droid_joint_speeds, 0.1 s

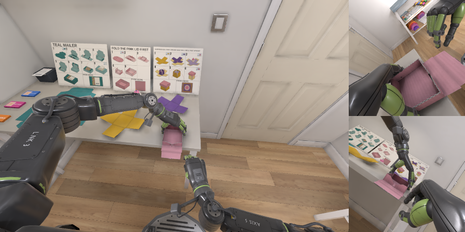R joints 16 35 -80 124 -52 -66 88, 360 -15 806, 59 26 -77, 76 14 63, 8, tips 15 30 125, 15 64 126, 6 43 74, -10 40 66, -22 39 60. L joints 81 29 -103 76 120 -46 -59, 512 60 818, 0 0 -100, -2 100 0, 95, tips 15 3 124, 21 -109 122, 4 -106 125, -12 -107 122, -28 -99 105. Torso joints 402. Base. Head 6 46. Camera 103 8 1371, 69 7 -72, 10 -99 0

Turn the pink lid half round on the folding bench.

[-0.22, -0.54, -0.17, -0.69, -0.82, 0.16, 0.81, 0.91, 0.000, 0.000, 0.000, 0.000, 0.000, 0.000, 0.000, 0.000, 0.000, 0.000, 0.000, 0.000, 0.000, 0.000, 0.000, -0.03, -0.01, 0.01, -0.03, 0.02, -0.01, -0.07, 0.16, 0.000, 0.000, 0.000, 0.000, 0.000, 0.000, 0.000, 0.000, 0.000, 0.000, 0.000, 0.000, 0.000, 0.000, 0.000, -0.003, 0.000, 0.000, 0.00, 0.00, 0.00]
